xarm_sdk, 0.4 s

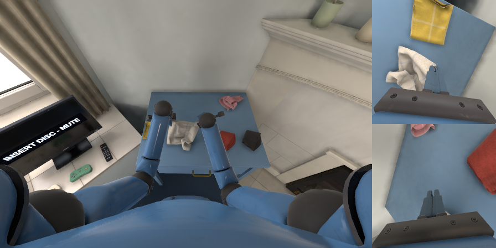R 579 -111 300, 56 -7 -83, -70 -58 -42, 5. L 568 99 321, 36 0 -93, 93 0 36, 2. Base. Head 0 56. Camera 101 0 987, 56 0 -83, 0 -100 0
right.set_servo_cartesian([578.8, -111.1, 300.2, -153.1, -21.8, -61.1])
right.set_gripper_position(45)
left.set_servo_cartesian([567.6, 98.6, 320.6, 158.8, 0.0, 90.1])
left.set_gripper_position(18)
base.move(0.0, 0.0, 0.0)
head.move(0.0, 56.2)

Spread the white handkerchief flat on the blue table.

right.set_servo_cartesian([613.0, -109.3, 257.0, -153.4, -17.0, -63.9])
right.set_gripper_position(4)
left.set_servo_cartesian([595.6, 97.9, 286.9, 165.5, 0.0, 90.1])
left.set_gripper_position(0)
base.move(-0.1, 0.2, 0.0)
